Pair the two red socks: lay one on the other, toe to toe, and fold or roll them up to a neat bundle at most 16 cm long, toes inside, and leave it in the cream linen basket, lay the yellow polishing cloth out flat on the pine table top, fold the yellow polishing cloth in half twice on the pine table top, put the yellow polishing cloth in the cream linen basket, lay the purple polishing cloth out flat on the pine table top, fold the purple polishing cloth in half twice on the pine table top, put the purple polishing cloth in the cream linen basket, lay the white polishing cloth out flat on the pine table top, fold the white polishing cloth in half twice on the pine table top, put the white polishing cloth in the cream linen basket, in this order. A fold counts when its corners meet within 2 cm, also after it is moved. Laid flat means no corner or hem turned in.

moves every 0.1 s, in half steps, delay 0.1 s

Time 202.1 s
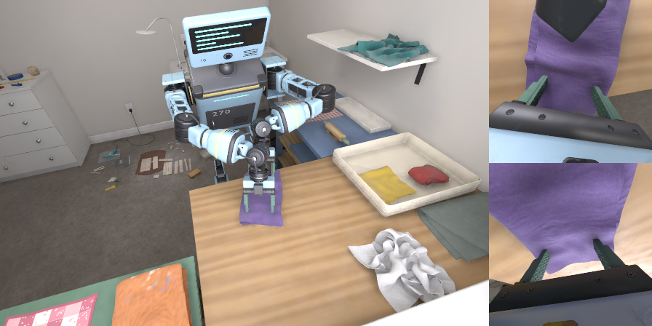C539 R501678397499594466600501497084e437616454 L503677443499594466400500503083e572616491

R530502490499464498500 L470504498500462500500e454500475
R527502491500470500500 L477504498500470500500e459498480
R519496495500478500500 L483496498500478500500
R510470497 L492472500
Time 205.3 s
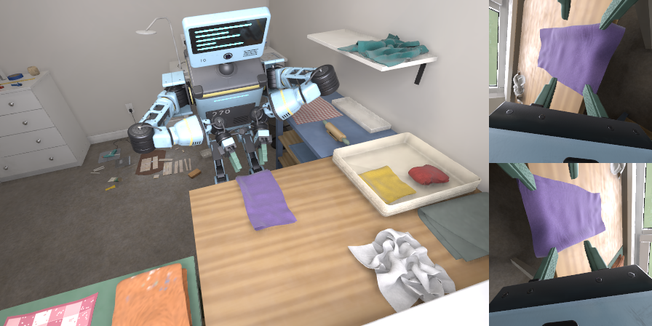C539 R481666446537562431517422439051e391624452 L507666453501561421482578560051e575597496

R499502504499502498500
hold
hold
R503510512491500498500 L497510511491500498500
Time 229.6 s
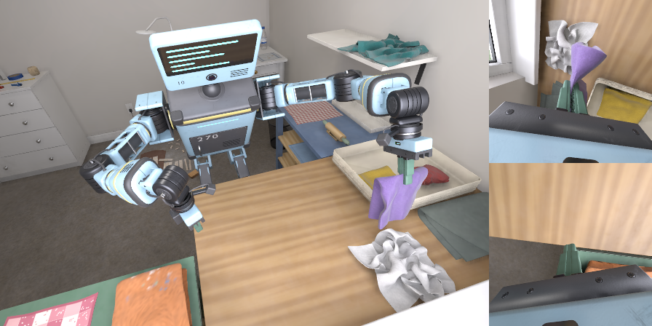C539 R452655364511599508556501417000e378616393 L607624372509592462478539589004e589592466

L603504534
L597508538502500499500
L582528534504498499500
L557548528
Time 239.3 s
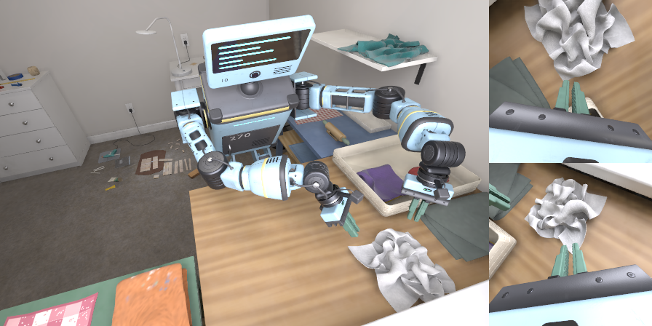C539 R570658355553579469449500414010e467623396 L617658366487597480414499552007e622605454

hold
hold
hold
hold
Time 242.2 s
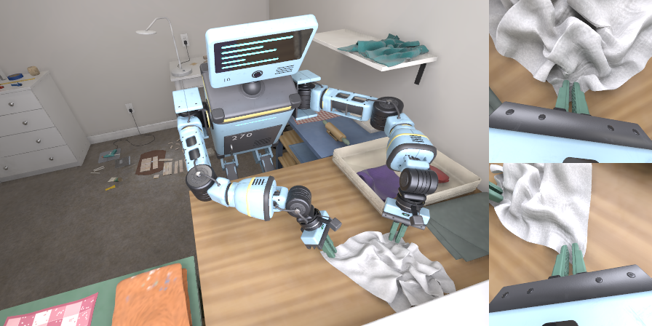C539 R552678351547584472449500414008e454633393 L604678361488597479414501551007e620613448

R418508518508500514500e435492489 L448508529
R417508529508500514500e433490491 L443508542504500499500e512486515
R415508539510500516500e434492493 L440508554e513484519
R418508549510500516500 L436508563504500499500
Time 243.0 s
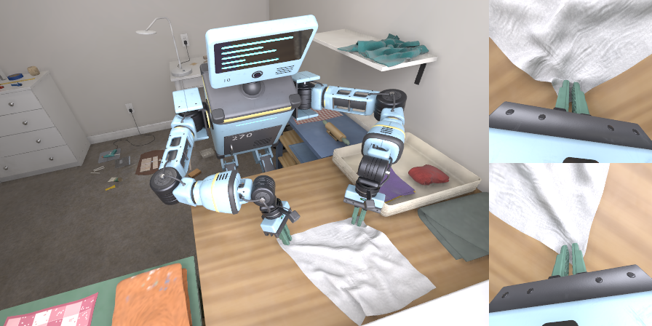C539 R517679367530594482449500414008e424631391 L579678382490598481414501551007e626608455

R432510570510500516500 L440508576506500498500e504492507
R437510573508500514500 L444508577e507494511
R440510576508500512500e459496509 L447508581504500499500e505496509
R444510577507500511500e461494510 L451508580e503498505
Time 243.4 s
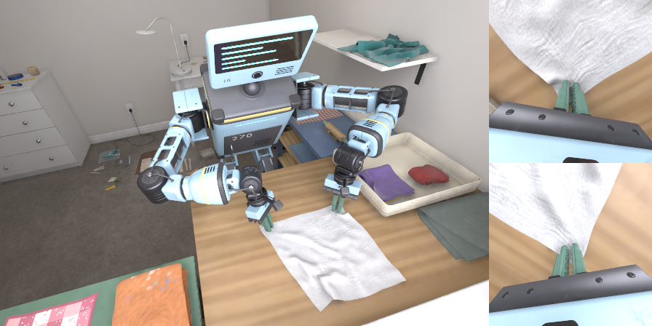C539 R504679382521597487449500414008e415630392 L566678397491598483414501551007e627606458

R446510577506500509500 L453508579e501500504
R449510580 L456508582e503504505
R453510579503500505500 L457508580e502502501
R459510569503500505500 L464508572e497504497
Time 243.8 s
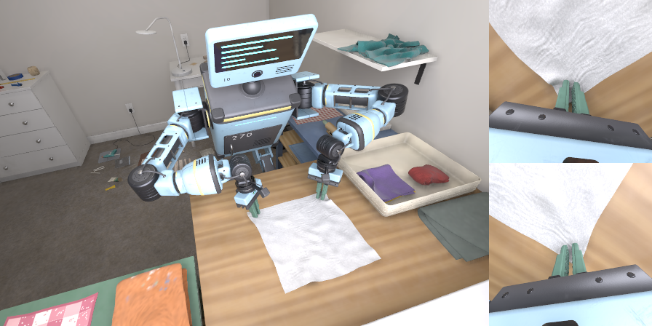C539 R495679396518598489449500414008e409629394 L558678412491598483414501551007e627606459

R466510557503500505500 L471508560e496502493
R478510535 L483508536
hold
hold
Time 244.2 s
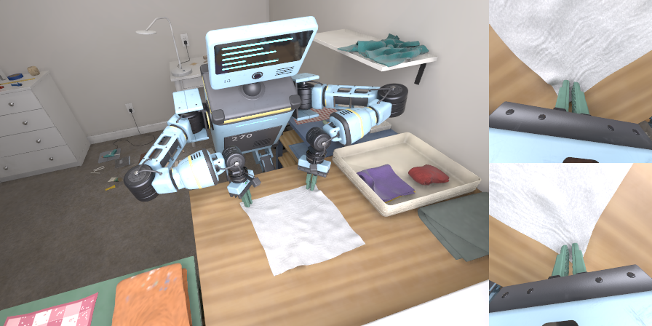C539 R489679408516598490449500414008e406631395 L551678424491598484414500551007e627606458

hold
R498486501503500503500 L502484499504502499500
R499464498503496505506 L501464498505504497507
R506456490501484504500 L501458487503516497500
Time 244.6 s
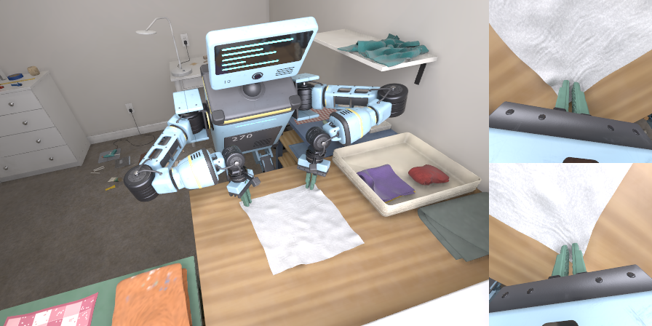C539 R489678408515599491449500414009e406630395 L552677424491598485414500552007e627605458

R510466485501472504506 L501466481503528497506
R514478482502466506500 L503478479503534497500
R516484481500462506506 L502484477503538495507
R516486481499462504500 L503488479503538495500e491486490
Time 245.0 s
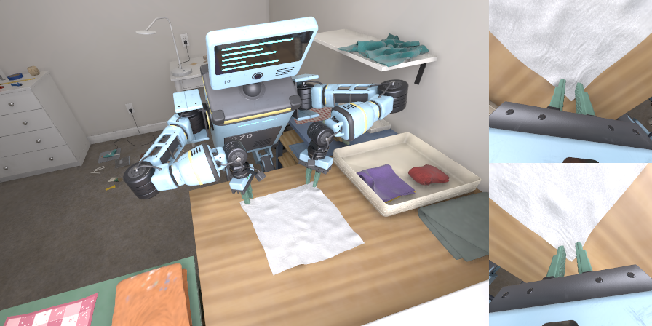C539 R491670405513599495465500406021e409625393 L552669420491599489425500566020e626601457

R514488482501462504506 L503488479503538497506
R514488482501462504500 L503488479503538497500
R516488481499462504507 L502488477503538497506
R514486482499464504500 L502488477501538498500
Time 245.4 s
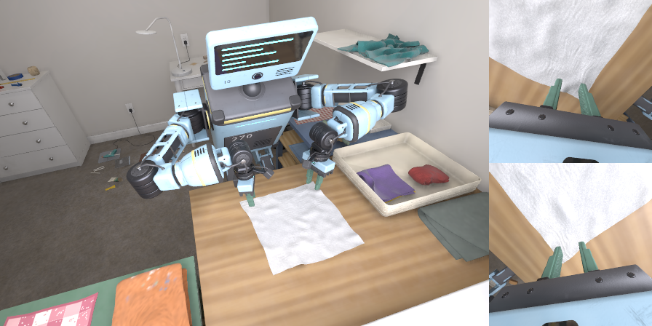C539 R494667401510599499497499400039e414623391 L552666415491599495450500586038e623599454

R514488482501464504503e519484495 L503488479501536496503
R510490485501470504500 L502490483501530496500
R508492490501478502500 L503492487501522498500
R505496495500488500500 L502496493502512499500
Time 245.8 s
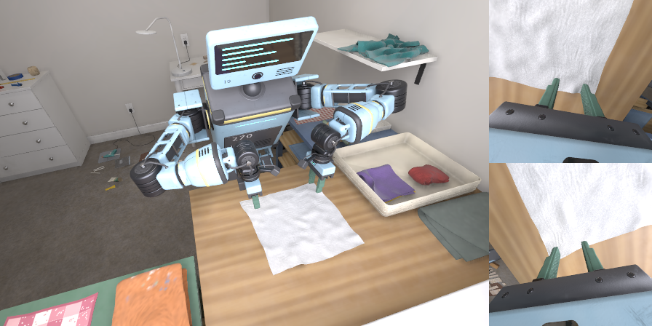C539 R497665397507600501519500402042e417621391 L553664411493600497470500596042e622599452

hold
hold
hold
hold
R504518484499500504500 L502518485499500496500
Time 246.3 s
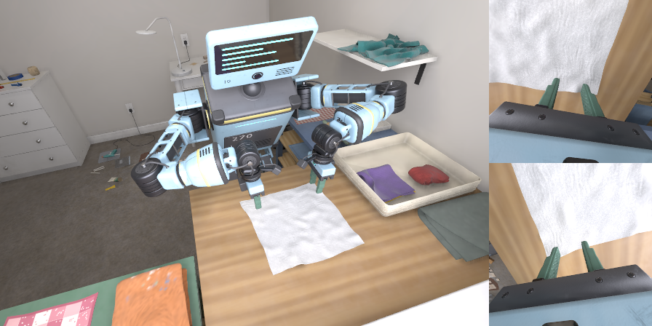C539 R497664397507600502524500403042e417621390 L553663410493600499476500597042e621599452

R508536467498498507500 L504536470500498494500
R512552453498498509500 L506552459504496493500
R514558453498498509500 L505560457504498491500e471518462
R510554468497498505500 L504554470
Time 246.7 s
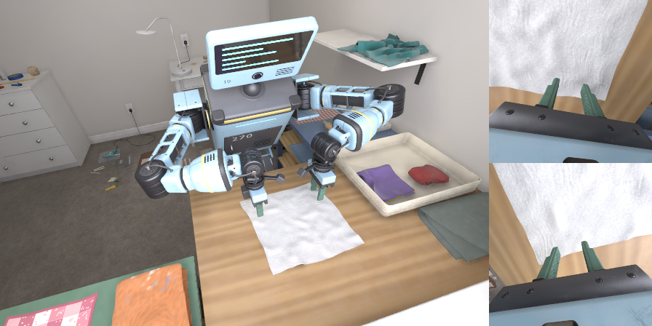C539 R499671390503600501525500403042e420623390 L554670405497600500474500597042e618602447

R502542491 L500540492
R490520517498500501500 L491522519
R477506539e478498504 L479508537
R467506554 L471506553
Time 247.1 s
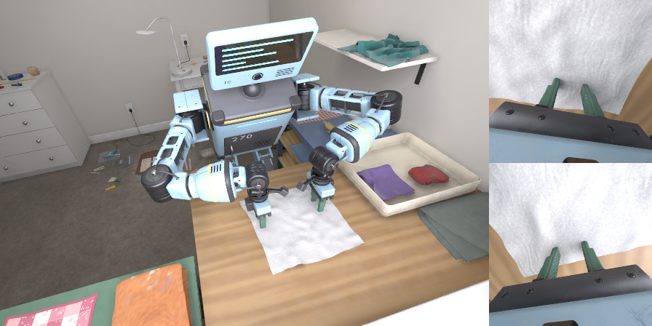C539 R499679388500600500526500404042e422627390 L553678402500600500474500597041e615605444

R463506562 L465506563
R462506566502502499500 L462506566
R462506566 L462506566e489494491
R460506567 L464506566500502500500
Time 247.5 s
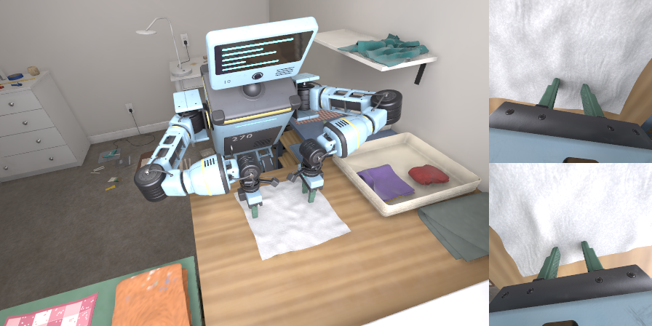C539 R492679400500600500526500403042e416627391 L546678414500600500474500597041e615604444

R461506569501502502500 L464506568
R462506568 L464506568
R462508566e481502507 L464506566
R466508557 L468506558
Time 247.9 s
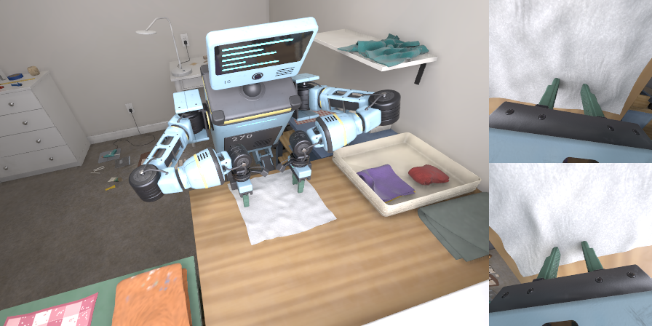C539 R485679414500600500525500403042e411629393 L539678428500600499475501597041e612603441

R473504545 L475502546
R487482520500500500500 L491482519
R500460494496500499500 L504460491495500497500e500464508
R511460466482502496500 L515458465484500494500
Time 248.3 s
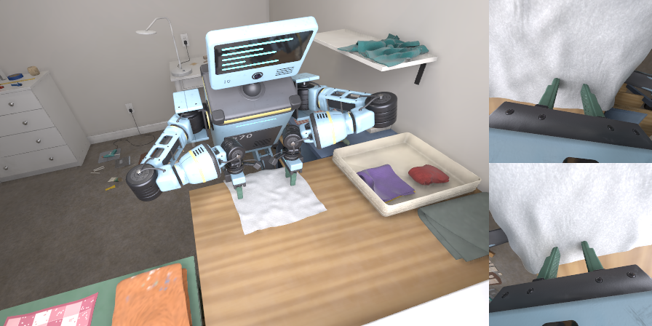C539 R480676422500600499525499403042e409626393 L534676436500600499475501597042e609600439

R515474448472502495503 L524472450473500491503
R514484438465502495500 L526484443466498489500
R514490438463502493500e506480498 L526490443465498487500
R513490441463502493500 L524492442465498487500
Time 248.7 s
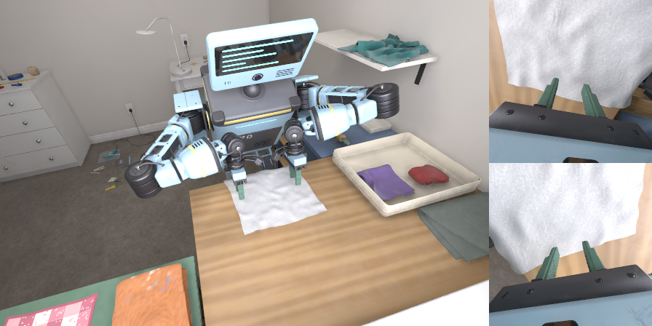C539 R482671413503598482523482405045e410623392 L538671427506598482475519595045e609596441

R515490440463500493500 L526490441465498487500
R515492440463500493500 L526490443465498487500
R515488440463502493503 L524488444466500489503
R513488442463502493500 L524488444466500489500e491494496
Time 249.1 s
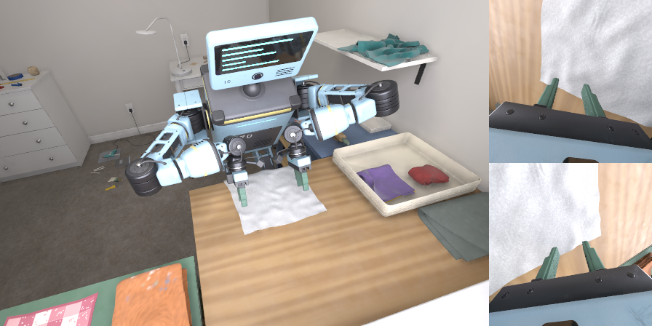C539 R486669398507588452521452415049e412621392 L544668413517588455477548585045e607594440

R513488442465502493500 L525488446465498487500e490492492
R513488441465502495500 L525488446465498487500
R513488442465502495500 L523488448466498489500
R511488456470502496500 L520490457473498491500
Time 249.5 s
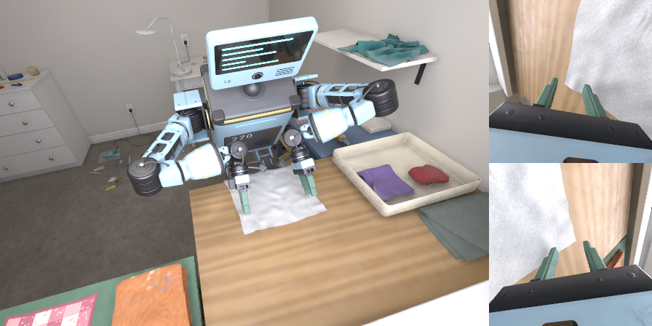C539 R488667387510574433518433428048e413621392 L549666402524574437481567572048e606593439

R508490469478500496503 L513492470479500493503
R504494484489500497500 L506496484488500495500
R501498496496500499500
hold
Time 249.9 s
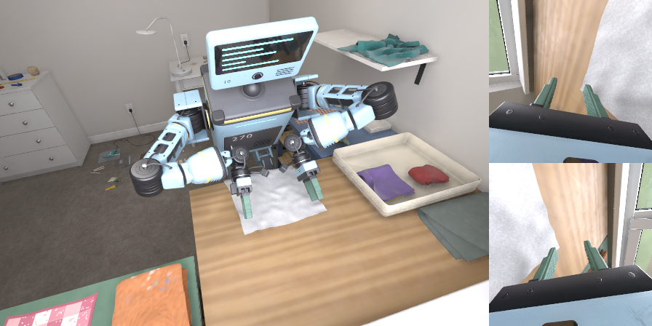C539 R490665380511561422515421440051e414621391 L552664395528561426485579560051e605595437

L500500500
hold
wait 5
B497499500
B488499500
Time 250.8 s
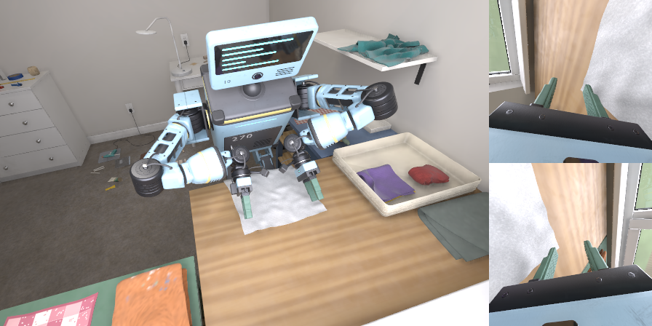C539 R490665380511561422515421440051e414621391 L552664395528561426485579560051e605595437

L498498501 B475499500
B462498500
B452498500
B444497500
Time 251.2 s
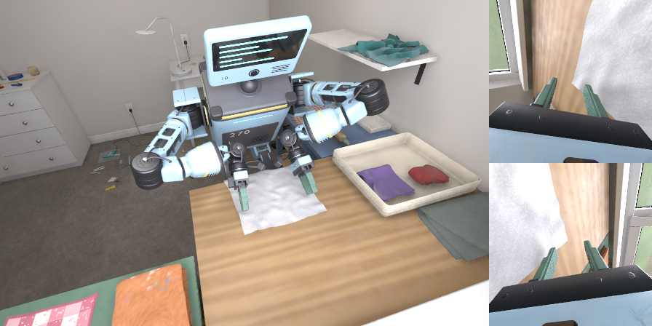C539 R486665391511561422515421440051e411621400 L548664407528561426485579560051e602595447

R500500500 B439497500
B436497500
B437497500
B441497500
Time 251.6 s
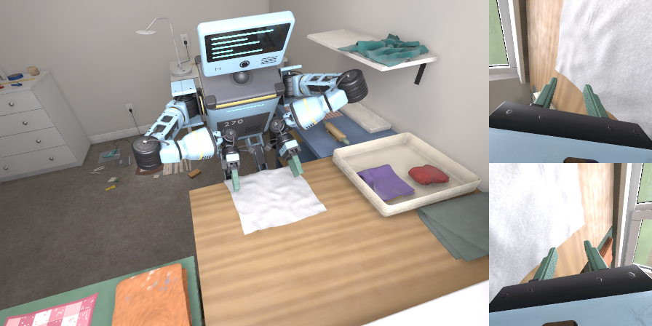C539 R477665420511561422515421440051e401621432 L539664436528561426485579560051e592595478

B447498500
B456498500
B467498500
B479499500
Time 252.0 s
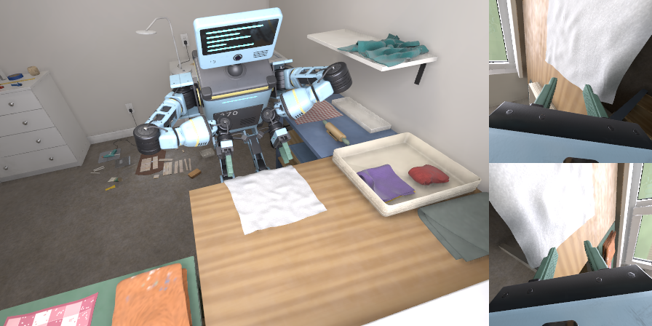C539 R472665438511561422515421441051e397621448 L534664454528561426485579559051e587595494

hold
hold
hold
hold
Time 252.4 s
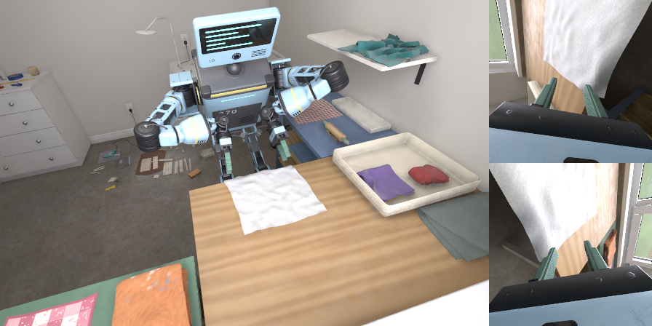C539 R471665441511561422515421440051e395621453 L533664456528561426485579560051e586595499

hold
hold
hold
R495514514491500498500 L498512515491500498500
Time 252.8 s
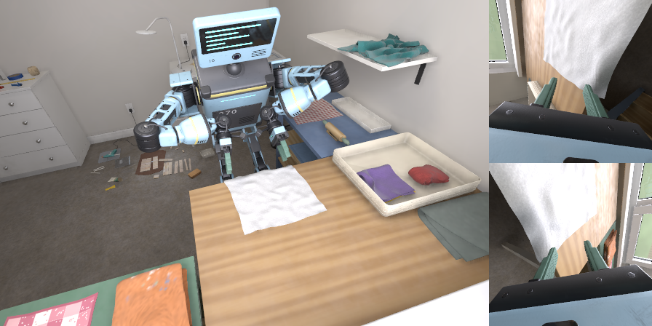C539 R471665441511561422515421440051e395621453 L533664456528561426485579560051e586595499

R491524527482500496500 L494524531482500496500
R488528532480500495500 L492528533480500495500
R489526530482502495500 L494528531482500495500
R491528527484502496500e527528499 L493526529482500496500
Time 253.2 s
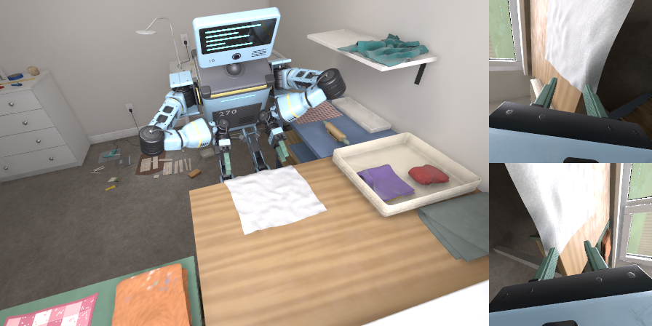C539 R469670446513551415513414450051e397626453 L532669462530551419487586550051e582600495

R493530527484500496500e553484490 L495528528484500496500
R498546509487500497500e555476487 L499546511486500495500
R502566485491500498500e532506497 L505566488491500498500e475550486
R506554467e504514501 L508552469496500499500e491524496
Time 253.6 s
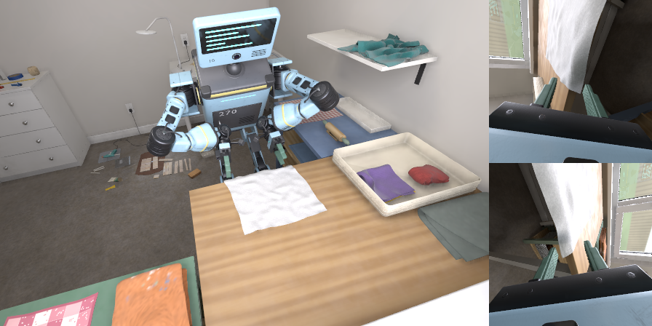C539 R468678450514542410510409460051e407627451 L531678466531541414490591540051e575611489

R509520458e492496502 L510518460
R507492471500500500500e489484499 L507492473
R500480494 L502482493
R498476509 L497478505
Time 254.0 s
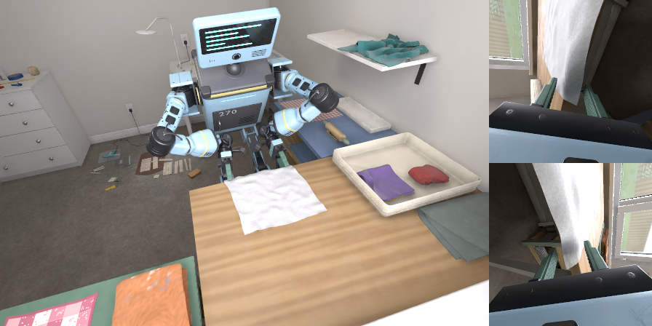C539 R470681443514540410510409461051e406626451 L533680460531540414490591539051e575612489

R497476511 L496476509
R496476509 L498476509
R498476507 L500478506
R499484504 L499486504
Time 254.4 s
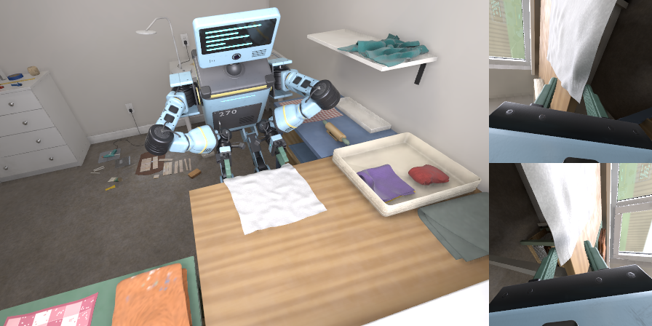C539 R469677445514541410510409460051e405625451 L532676461531541414490591539051e576610490

R501494502
L500500500
R500500500500500500460 L499500498500500500460
R500500500500500500460 L500500500500500500460
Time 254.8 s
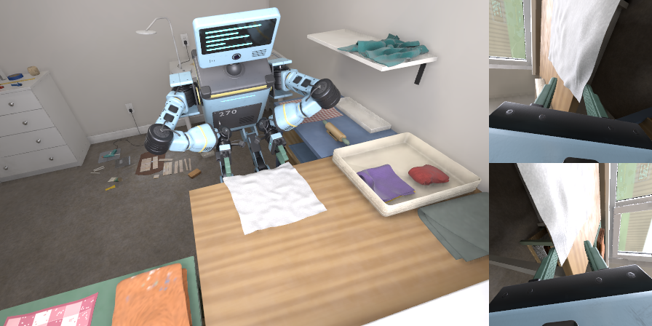C539 R469675446514541410510409460051e405624451 L532675462531541414490591539051e576609490

R500500500500500500460 L500500500500500500460
R500502500500500500467
hold
R500500500
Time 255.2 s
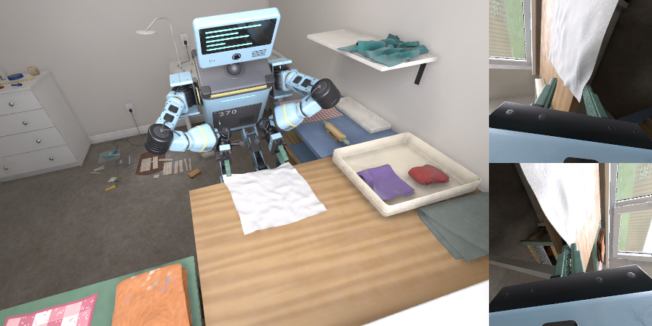C539 R469675446514541410510409460002e405624451 L532675462531541414490591539042e576609490

L500500500500500500464
hold
hold
hold
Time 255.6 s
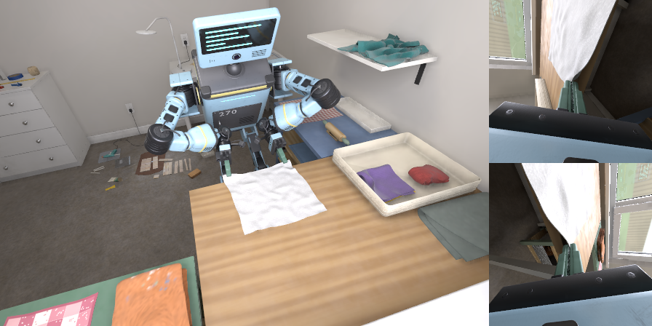C539 R469675446514541410510409460002e405624451 L532675462531541414490591539002e576609490

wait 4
R499500498
hold
hold
hold
R501488502509500502500 L501488502509500502500
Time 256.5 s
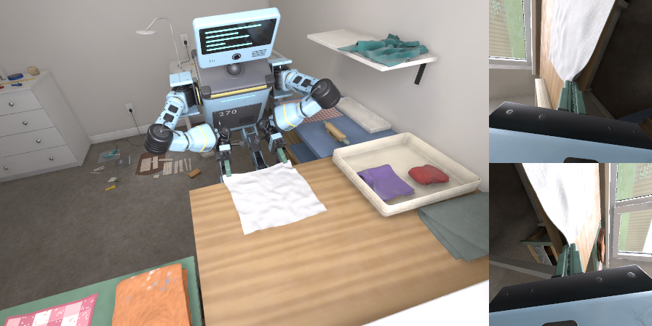C539 R469675445514541410510409460002e405624451 L532675462531540414490591539002e576609490

R499472504520500505500e480464503 L499472504520500505500e525454522
R498460509529500509500e474450505 L498458507529500507500e535434530
R498452515534500510500e470448504 L497454513536500509500e540432539
R495450526538500510500e472452505 L496452524538500510500e539438545
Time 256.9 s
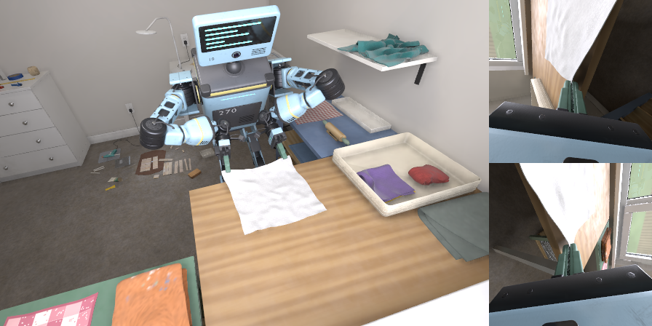C539 R469669447511555417514417446002e401617451 L532668463529555422487583554002e580600494

R493448535538500510500e479450506 L492448533538500510500
R488450540538500510500e484454509 L489448542538500509500
R485450545538500509500e484456510 L487448545538500509500
R486450549538500509500 L488450547538500510500
